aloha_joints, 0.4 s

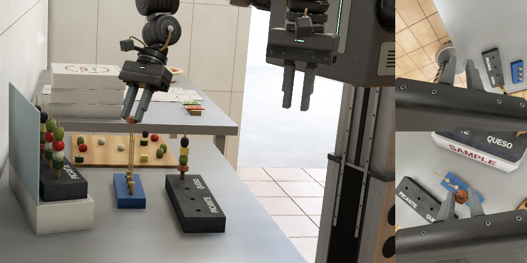R joints 97 31 -110 122 -57 -28 -35, 522 -132 183, 43 25 -87, 50 -87 0, 25. L joints 132 43 -127 129 -66 19 -154, 421 300 299, 0 0 -100, 57 -82 0, 20. Torso joints 841. Camera 1108 1099 490, -51 -83 -24, -86 51 7
[2.296, 0.743, -2.210, 2.258, -1.158, 0.327, -2.691, 0.18, 1.693, 0.537, -1.913, 2.132, -0.988, -0.497, -0.607, 0.23, 0.841]

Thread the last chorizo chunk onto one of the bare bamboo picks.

[2.295, 0.743, -2.210, 2.256, -1.158, 0.328, -2.692, 0.18, 1.605, 0.536, -1.927, 2.080, -0.930, -0.559, -0.691, 0.20, 0.840]
